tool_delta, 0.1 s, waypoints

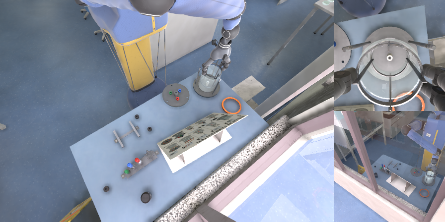R 288 734 629, -1 100 0, 94 1 35, 101, tips 0 -63 177, 15 61 178, -15 61 178. Base. Camera 922, 0 90 43, 100 0 0

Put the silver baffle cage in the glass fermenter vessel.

R501499507499499499485t500509500i500492500m500493500 B500500500
